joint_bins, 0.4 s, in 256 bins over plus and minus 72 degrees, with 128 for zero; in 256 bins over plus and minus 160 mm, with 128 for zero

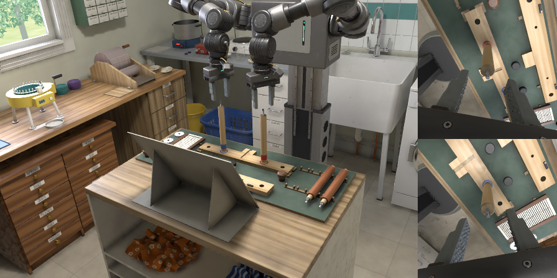R joints 114 12 -112 100 -69 20 -72, 511 -94 278, 0 0 -100, 94 -35 0, 52. L joints 117 11 -117 102 -63 22 55, 509 96 278, 0 0 -100, 82 -57 0, 52. Torso joints 880. Base. Camera 1664 754 826, -69 -56 -46, -59 80 -8

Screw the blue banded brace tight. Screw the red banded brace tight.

128 127 126 128 130 127 108 121 124 130 133 128 123 124 172 120 128 128 128 128
